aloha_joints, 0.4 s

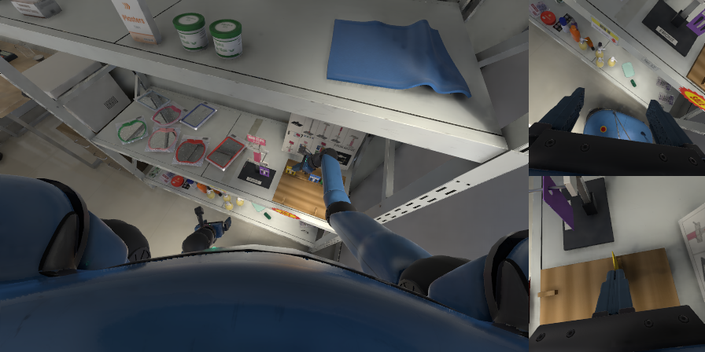R joints 2 27 52 36 -73 94, 615 -109 876, 15 55 -82, 96 -27 0, 1. L joints 4 -49 135 0 -54 -171, 263 228 948, 53 4 -85, 20 -98 8, 94. Torso joints 801. Base. Camera 95 7 1709, 48 5 -88, 11 -99 0
[0.064, -0.851, 2.349, -0.005, -0.943, -2.984, 1.00, 0.033, 0.467, 0.907, 0.622, -1.273, 1.649, 0.01, 0.801, 0.000, 0.000, 0.000]

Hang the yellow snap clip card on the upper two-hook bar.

[0.068, -0.853, 2.350, -0.002, -0.942, -2.989, 1.00, -0.011, 0.301, 1.316, 0.587, -1.451, 1.823, 0.00, 0.801, 0.000, 0.000, 0.000]
